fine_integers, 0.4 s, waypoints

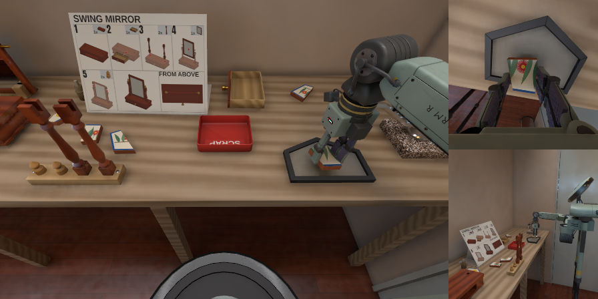R 577 -260 64, 0 0 -100, 21 -98 0, 47. Base. Head 0 49. Camera 234 0 475, 66 0 -75, 0 -100 0
57669,-26034,6432,-31210,-3270,64,4718,0,0,0,-17,8496

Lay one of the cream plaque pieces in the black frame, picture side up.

57669,-26234,5832,-31316,-2959,87,3789,-2,2,-1,-14,8495
